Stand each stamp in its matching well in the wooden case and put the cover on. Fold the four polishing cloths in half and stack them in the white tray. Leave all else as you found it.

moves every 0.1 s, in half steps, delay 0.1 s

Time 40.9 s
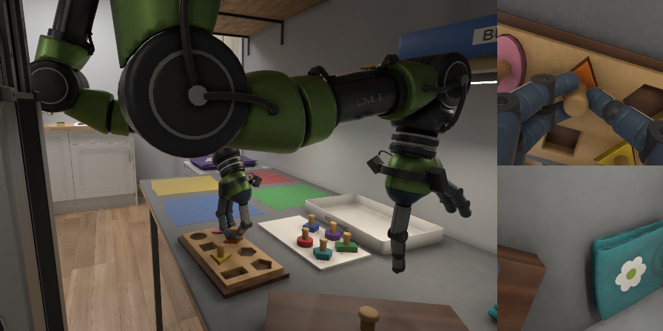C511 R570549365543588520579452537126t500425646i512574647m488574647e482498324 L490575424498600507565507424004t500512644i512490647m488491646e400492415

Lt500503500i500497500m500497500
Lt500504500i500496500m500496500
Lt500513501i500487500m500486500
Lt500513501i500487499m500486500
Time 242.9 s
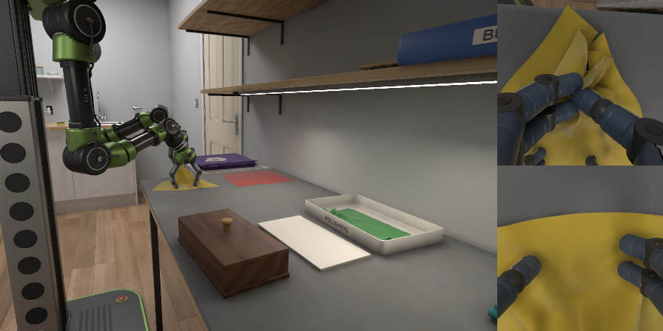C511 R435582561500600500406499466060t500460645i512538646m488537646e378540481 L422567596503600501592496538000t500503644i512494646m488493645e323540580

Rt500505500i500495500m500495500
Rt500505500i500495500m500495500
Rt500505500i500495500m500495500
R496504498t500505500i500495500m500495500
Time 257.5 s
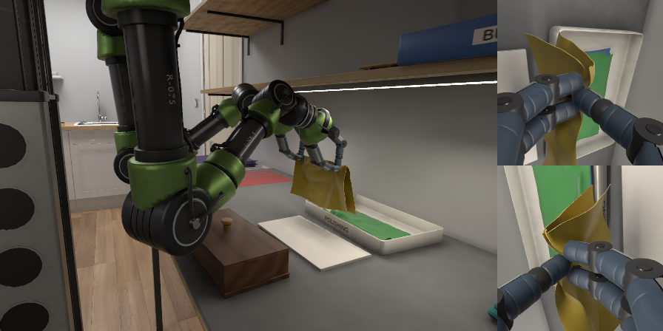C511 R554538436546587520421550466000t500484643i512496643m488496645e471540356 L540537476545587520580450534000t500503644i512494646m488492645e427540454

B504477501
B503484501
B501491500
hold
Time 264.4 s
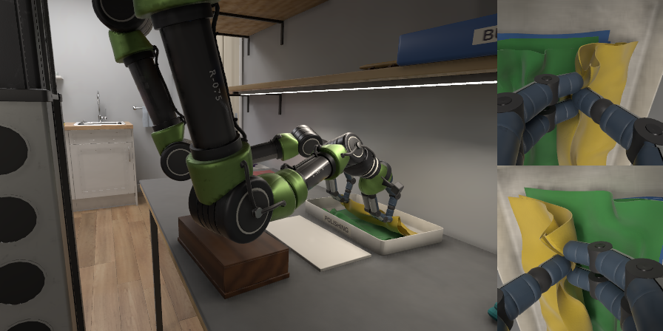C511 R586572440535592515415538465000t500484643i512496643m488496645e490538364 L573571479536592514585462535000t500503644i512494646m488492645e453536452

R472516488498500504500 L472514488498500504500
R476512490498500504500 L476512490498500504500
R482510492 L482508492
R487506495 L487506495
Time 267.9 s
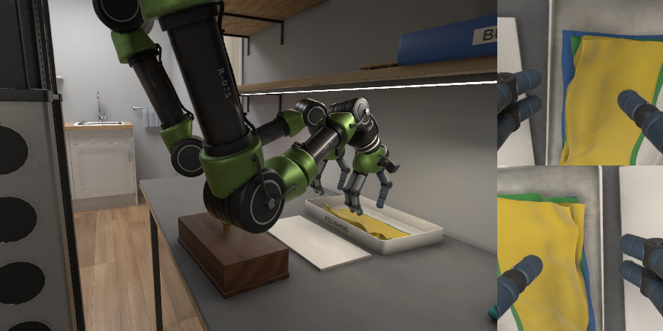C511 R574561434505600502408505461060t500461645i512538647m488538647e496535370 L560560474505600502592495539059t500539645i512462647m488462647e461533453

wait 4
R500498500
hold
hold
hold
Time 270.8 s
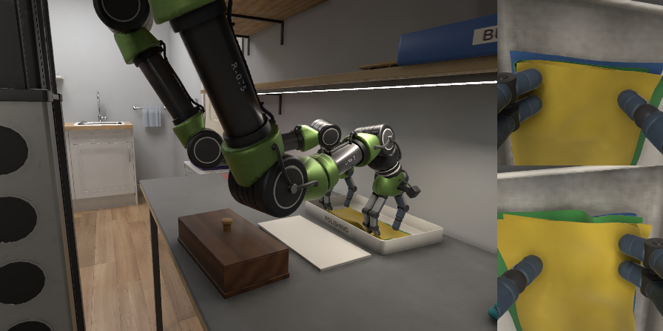C511 R587577437499600500408499461060t500461645i512538647m488538647e505531375 L569577482499600500591501542059t500539645i512462647m488462647e469529456

hold
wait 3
R498500499 L498500499
R498502499
L498502499
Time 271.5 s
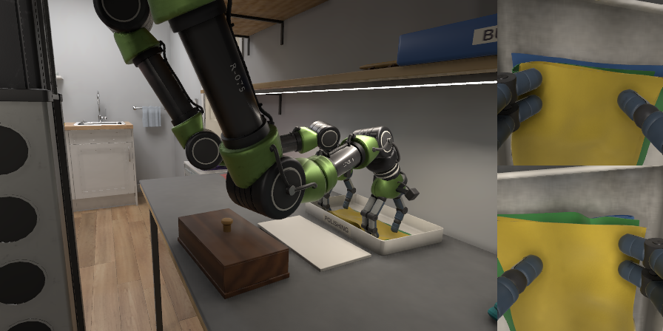C511 R586578436499600499408499461060t500461645i512538647m488538647e505531374 L569578481499600500591501542059t500539645i512462647m488462647e469529456

R498502499
R498502499 L498502499
R498502499 L498502499
R498502499
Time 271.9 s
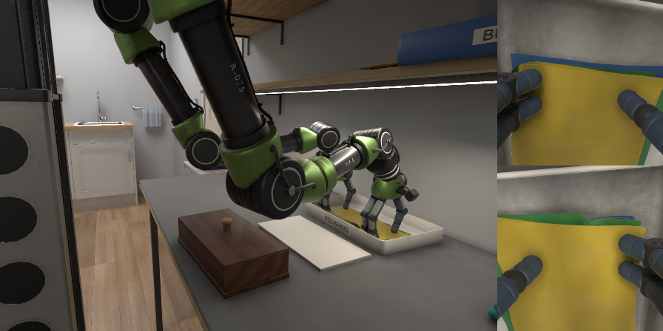C511 R586578436499600499408498461060t500461645i512538647m488538647e505531374 L569578481499600500591501542059t500539645i512462647m488462647e469529456

R498502499 L498502499
R498502499 L498502499
R498502499
hold
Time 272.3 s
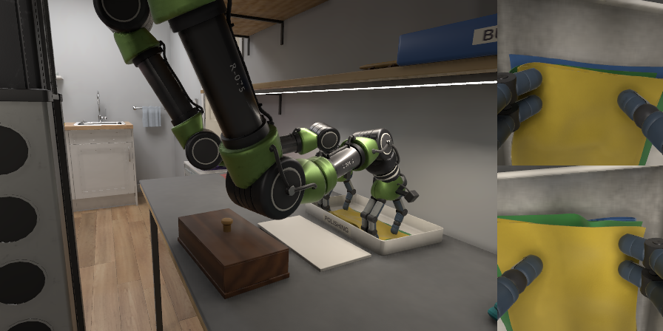C511 R586579436499600499408499461060t500461645i512538647m488538647e505531374 L569579481499600500591501542059t500539645i512462647m488462647e469529456

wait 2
L498500499
R498500499
R498502499 L498502499
L498502499
L498504499
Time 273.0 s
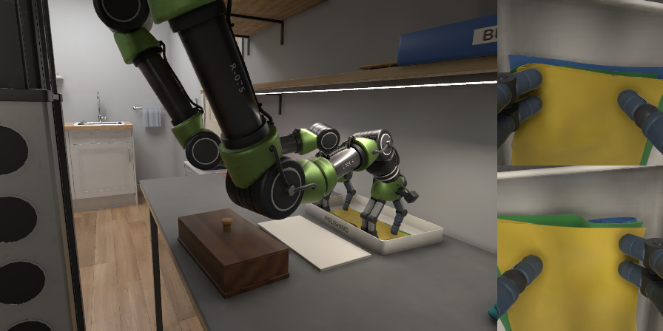C511 R586579436499600499408498461060t500461645i512538647m488538647e505531374 L569579481499600500591501542059t500539645i512462647m488462647e469529456

hold
L498504499
R498502499
L498504499
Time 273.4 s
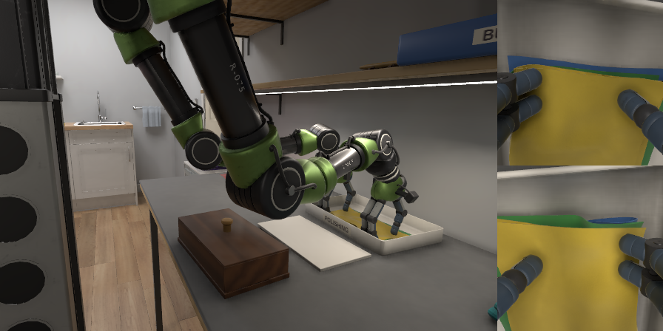C511 R586579436499600499408498461060t500461645i512538647m488538647e505531374 L569580481499600500591501542059t500539645i512462647m488462647e469529456

hold
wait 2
R499496497 L498496499
R499490497 L496488498i500499500
R498478499i500499500 L496476498m500499500
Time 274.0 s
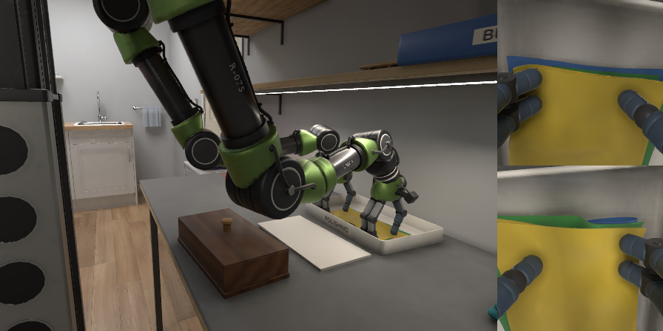C511 R586579436498600499408498461060t500461645i512538647m488538647e505531374 L569580481499600500591501542059t500539645i512462647m488462647e469529456

R498466499 L498464499
R497456501 L497456497
R496452500 L496450494
R495452502501500498500 L493450491501502498500
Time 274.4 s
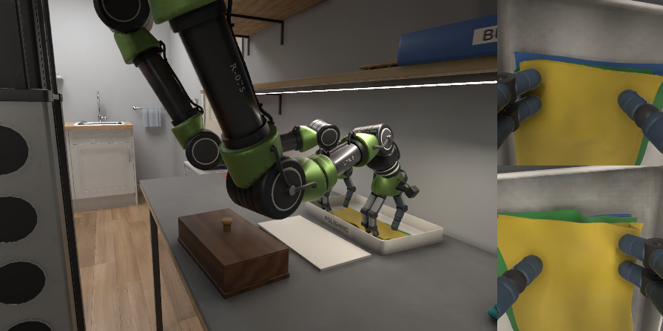C511 R586574436499600500408499461060t500461645i512538647m488538647e505531375 L568575481499600500591501542060t500539645i512462647m488462647e469529456

R492452503502500496500 L493450486502504496500
R492456503 L493456486
R490462502502500496500 L491462485500504496500
R493472501 L492472488
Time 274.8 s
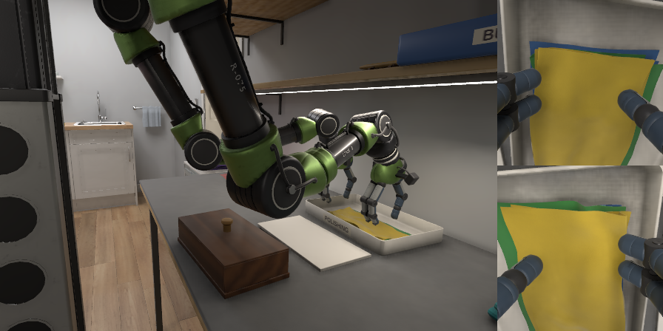C511 R585567437500600500408500461060t500461645i512538647m488538647e505531375 L568567479501600501591499541060t500539645i512462647m488462647e468530455

R495480502 L495480491
R496490500501500498500 L498488495500502500500
hold
R498498499
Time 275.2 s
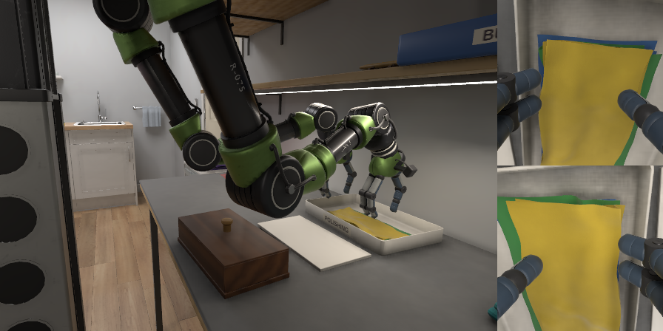C511 R584564437501600501408502461060t500461645i512538647m488538647e504531375 L567564478502600500592498540060t500539645i512462647m488462647e468530455

hold
hold
B500502500
B499506500
B498513500
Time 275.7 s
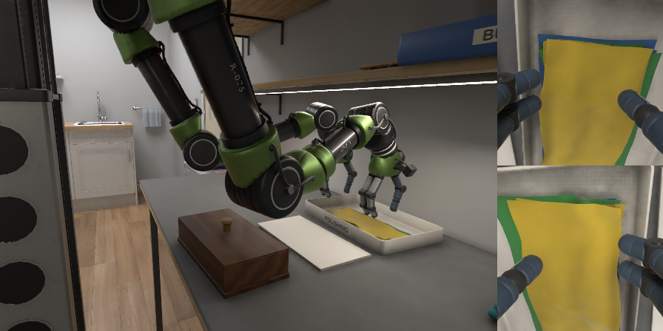C511 R584564438502600501408502461060t500461645i512538647m488538647e504531376 L567564478501600501592499539060t500539645i512462647m488462647e467530456

B497520500
B496527499
B495534499
B494540499
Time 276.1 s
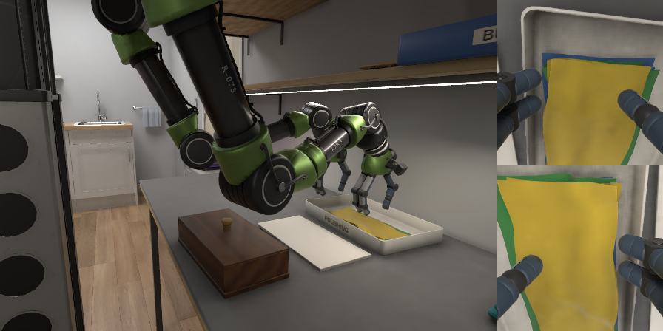C511 R579564445502600501408502461060t500461645i512538647m488538647e498531384 L562564485501600501592499539060t500539645i512462647m488462647e461530464

B493546499
B493551499
B492557499
B491561499
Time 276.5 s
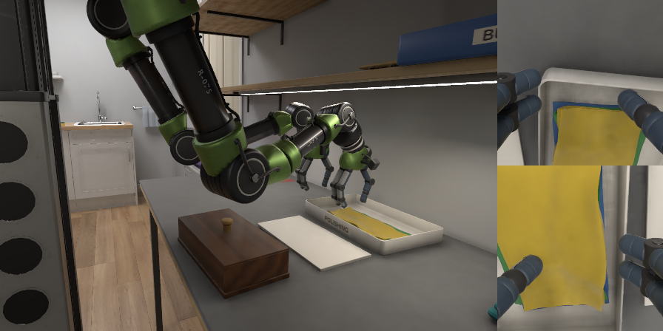C511 R569564460502600501408502461060t500461645i512538647m488538647e486531401 L551564501501600501592499539060t500539645i512462647m488462647e450530482

B490565499
L496498500 B490569499
B490572499
B490574499
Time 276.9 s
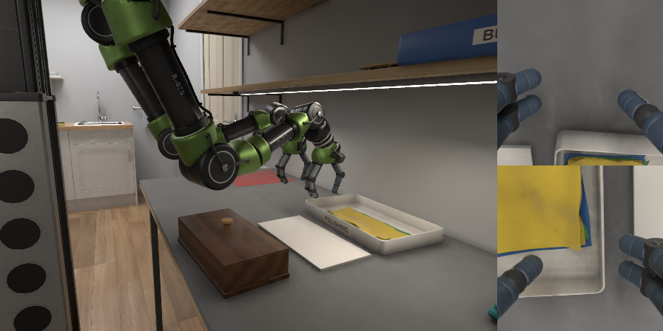C511 R553564483502600501408502462060t500461645i512538647m488538647e470531424 L536564523501600501592499539060t500539645i512462647m488462647e434530505

B489575499
B489576498
B489576498
B489576499
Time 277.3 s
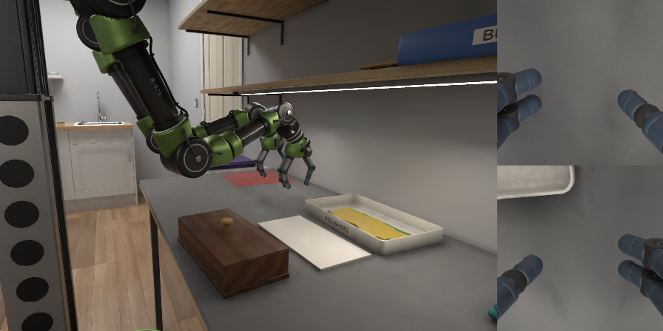C511 R536564508502600501407502462060t500461645i512538647m488538647e453531450 L519564549501600500592499538060t500539645i512462647m488462647e417530530

B489575499
B489573499
B490571499
B490568499
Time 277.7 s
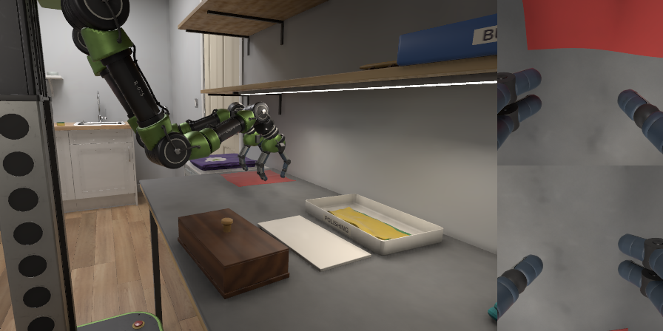C511 R519564533502600501407502462060t500461645i512538647m488538647e436531475 L502564574501600500592499538060t500539645i512462647m488462647e400530556

B491564498
B491559499
B492555499
B493550499
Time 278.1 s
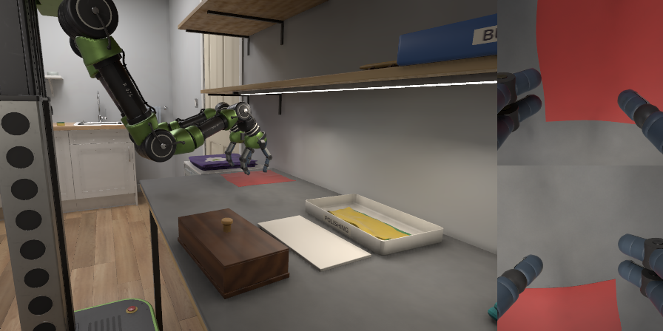C511 R504564555502600501407502463060t500461645i512538647m488538647e422531496 L487564596501600500593499538060t500539645i512462647m488462647e386530577

B494544499
B495538500
B495531500
B496524499
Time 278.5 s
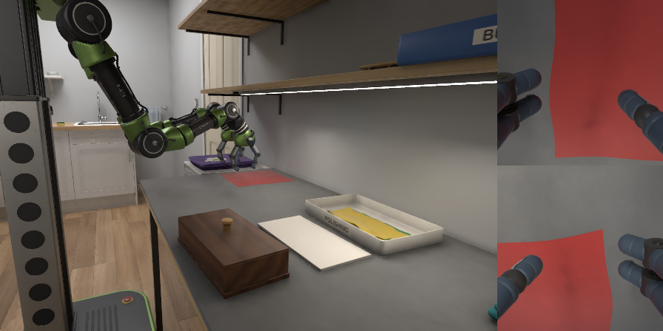C511 R495564569502600501407502463060t500461645i512538647m488538647e413531509 L478564610501600500593499538060t500539645i512462647m488462647e378530590

B497517499
B499511500
hold
hold
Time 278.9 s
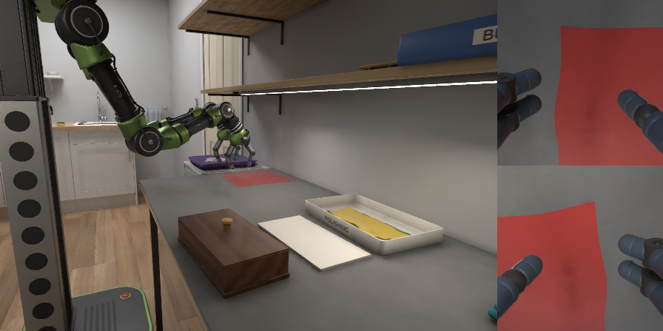C511 R491564574502600501407502463060t500461645i512538647m488538647e410531514 L474564615501600500593499537060t500539645i512462647m488462647e375530594

hold
hold
hold
hold
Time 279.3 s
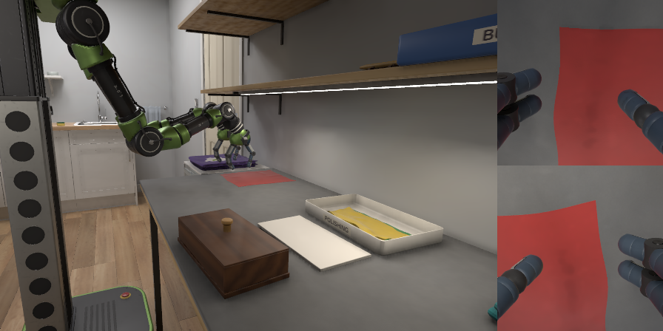C511 R492564574502600501407502463060t500461645i512538647m488538647e410531513 L475564615501600500593499537060t500539645i512462647m488462647e375530594

hold
hold
hold
R506500502t500498500i500502500m500502500 L506500502t500502500i500498500m500498500
R512500507 L512500507
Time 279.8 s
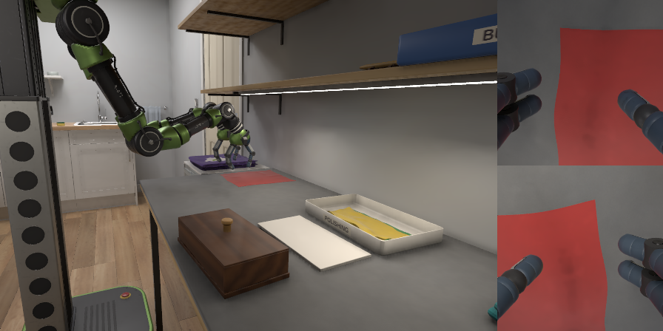C511 R491564574502600501407502463060t500461645i512538647m488538647e410531513 L475564615501600500593499537060t500539645i512462647m488462647e375530594

R527502514t500498500 L526502515
R539504521 L537504520
R550506526499498502500i500501500 L548506525499498502500
R553508529 L553508529
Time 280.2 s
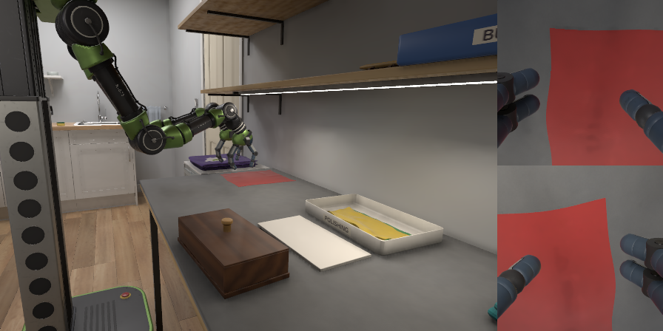C511 R496565577502600501407502463063t500459645i512539647m488539647e415528517 L479565617501600500593499537063t500541645i512460647m488460647e380527596

R557506531 L557508531
R557506531 L557506531
R557508531500498500500 L557508531500500500500
R555510528 L555510530
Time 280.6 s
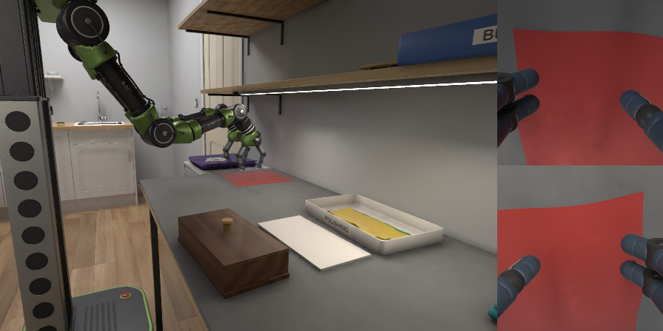C511 R506566582500600500407500462063t500459645i512540646m488540647e423522522 L489566623500600500592500538063t500541645i512460647m488460647e389520599

R554518527499498502500 L553518529499498502500
R550528526 L548528525
R537540520 L537540520
R525550513 L523550512
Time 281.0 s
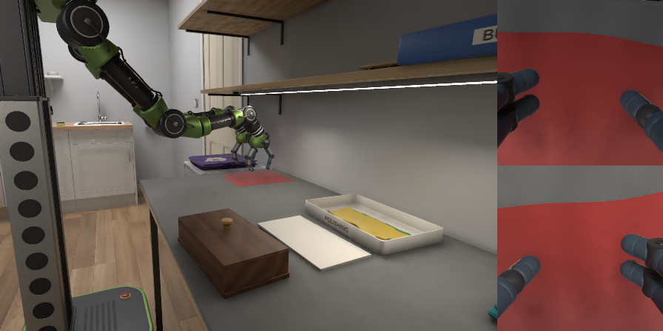C511 R515570587499600499408499461063t500459645i512540646m488540647e431514527 L498570627498600499592502539064t500541645i512460647m488460647e398512602

R510552507 L510550507
R506546502 L504546502
R500536500 L500534500
R500524500 L500524500
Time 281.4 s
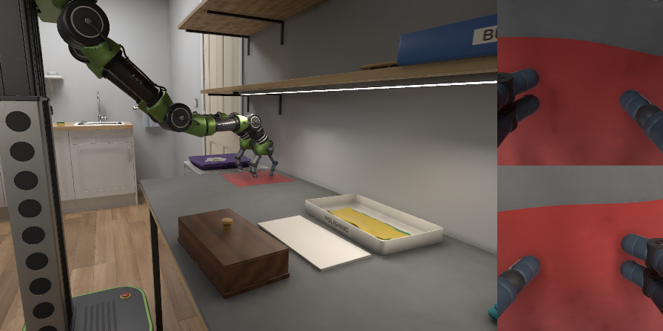C511 R517578588499600499408499461063t500459645i512540646m488540647e433511529 L500578629498600499592502539064t500541645i512460647m488460647e401509603

hold
L498504499
L496500498
hold
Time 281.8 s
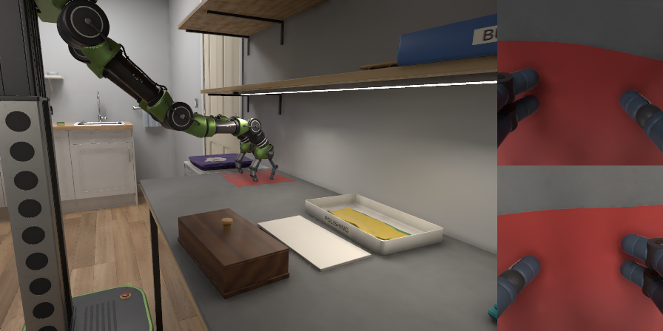C511 R518581588499600500408499461063t500459645i512540646m488540647e433511529 L501581629499600499592502539064t500541645i512460647m488460647e402508603

R496498498
hold
hold
hold
hold
L496496498
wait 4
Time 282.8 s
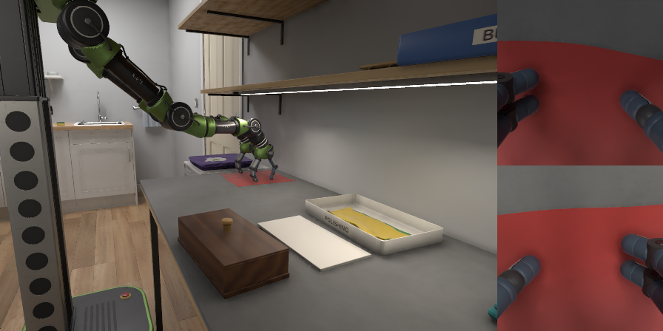C511 R517581588499600500408499461063t500459645i512540646m488540647e433511529 L500581629499600499592501539064t500541645i512460647m488460647e401509603

R497500497 L498500499
R497502497 L498502499
R497504497 L498504499
R498504499 L496504498
R498504499 L496504498
R498506499 L496504498
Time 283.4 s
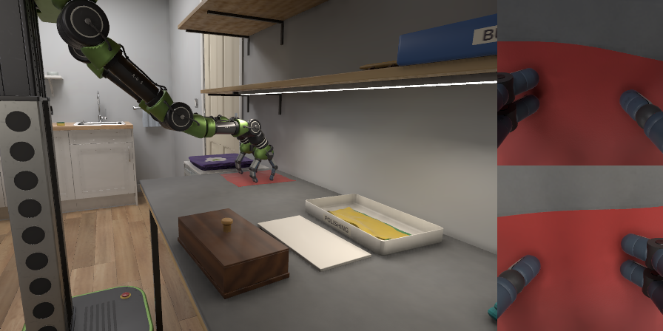C511 R517582588499600500408499461064t500459645i512540646m488540647e433511529 L500582629499600499592501539064t500541645i512460647m488460647e402508603

R496506498 L496506498
hold
Rt500499500
hold
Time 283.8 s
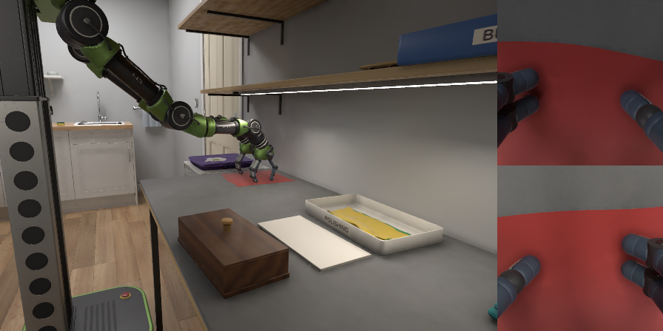C511 R517582588499600500408499461064t500459645i512540646m488540647e434510529 L500582629499600500592501539064t500541645i512460646m488460647e402508603

hold
Rt500505500i500495500m500495500 Lt500495500i500505500m500505500
hold
R496504498 L496504498
Rt500505500i500495500m500495500 Lt500495500i500505500m500505500
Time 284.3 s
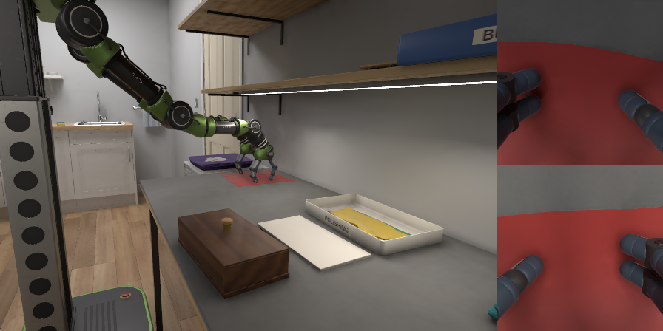C511 R517582588499600500408499461059t500462645i512538646m488539647e434510529 L500582629499600500592501539059t500539645i512462647m488462647e402508603

Rt500505500i500495500m500495500 Lt500495500i500505500m500505500
Rt500505500i500495500m500495500 Li500505500m500505500
Rt500505500i500495500m500495500 L494502499t500495500i500505500m500505500
Rt500505500i500495500m500495500 Lt500495500i500505500m500505500
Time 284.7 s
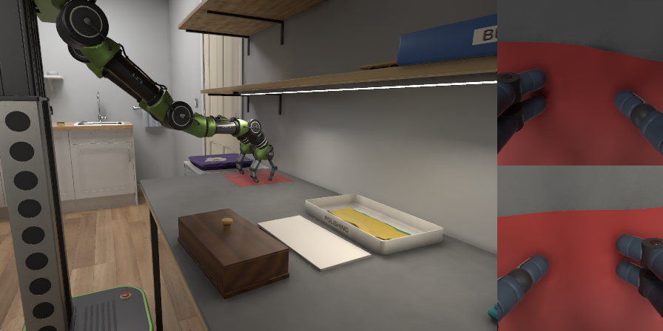C511 R517582588499600500408499461051t500467645i512535647m488535647e434510529 L501582629499600500592501539052t500535645i512467647m488466647e402508603

Rt500505500i500495500m500495500 Lt500495500i500505500m500505500
R496504498t500505500i500495500m500495500 L496504498t500495500i500505500m500505500
Rt500505500i500495500m500495500 Lt500495500i500505500m500505500
Rt500505500i500495500m500495500 Li500505500m500505500
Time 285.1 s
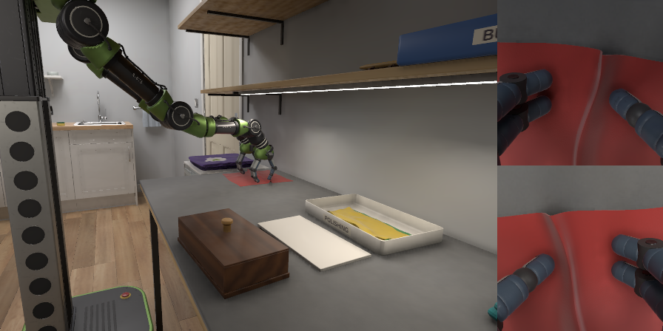C511 R517582588499600500408499461043t500472646i512532647m488531647e434510529 L501582629499600500592501539043t500531645i512472647m488471647e402508603

Rt500505500i500495500m500495500 Lt500495500i500505500m500505500
Rt500505500i500495500m500495500 Lt500495500i500505500m500505500
Rt500505500i500495500m500495500 Li500505500m500506500
R497502497t500505500i500495500m500495500 Lt500495500i500505500m500506500
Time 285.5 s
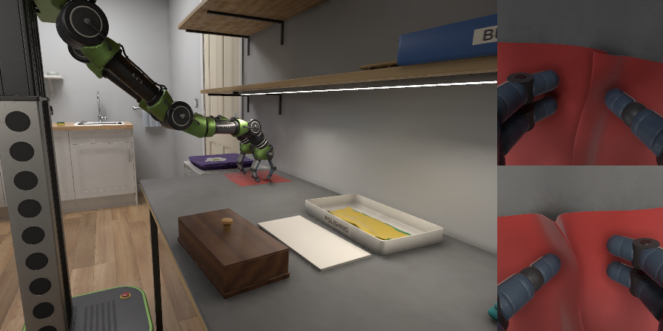C511 R517582588499600500408499461034t500477646i512528647m488527647e434510529 L501582629499600500592501539034t500527645i512477647m488476647e402508603

Rt500505500i500495500m500495500 Lt500495500i500505500m500506500
R497504497t500505500i500495500m500495500 Lt500495500i500505500m500506500
Rt500505500i500495500m500495500 Lt500495500i500505500m500506500
Rt500505500i500495500m500494500 Lt500495500i500505500m500506500
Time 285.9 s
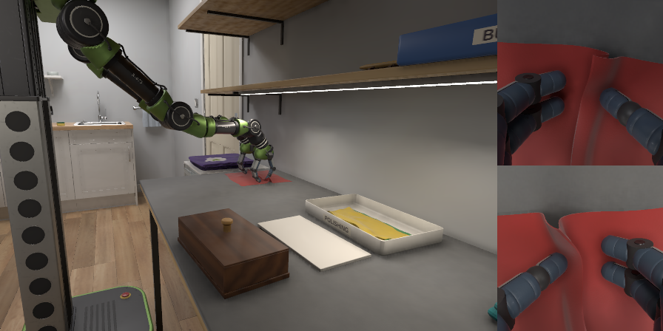C511 R517582588499600500408499461025t500482646i512524647m488524647e434511529 L501582629499600500592501539026t500524646i512481647m488481647e402508603

Rt500505500i500495500 Lt500495500i500505500m500506500
R498504499t500505500i500494500m500494500 Lt500495500i500505500m500506500
Rt500506500i500494500m500494500 Lt500495500i500505500m500506500
Rt500506500i500494500m500498500 Lt500495500i500506500m500507499
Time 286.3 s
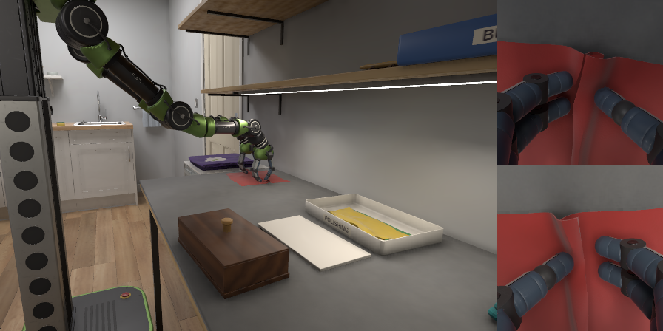C511 R517582588499600500408499461015t500488646i512518647m488521647e434510529 L501582628499600499592501539015t500519646i512487647m488487647e402508603

Rt500506500i500494500 L496504500t500494500i500506500m500507499
Rt500506500i500494500m500499499 Lt500494500i500506500m500507499
R497504497t500506499i500494499 Lt500494500i500506500m500506500
Rt500507499i500494499 Lt500499500i500506500m500506500
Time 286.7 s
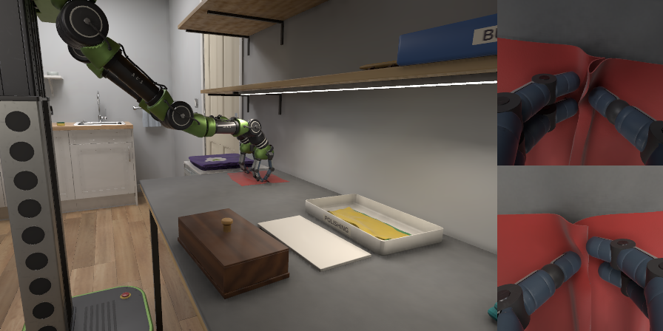C511 R518582588499600500408500461006t500494646i512512647m488521647e434510529 L501582629499600499592501539005t500515646i512493647m488492647e402508603

Ri500494500 Li500506499m500507499
Lt500493498i500504498m500505498
R494504498t500501500i500494500 Lt500483493i500510495m500512494
Rt500501499i500493499 Lt500475487i500515491m500517490
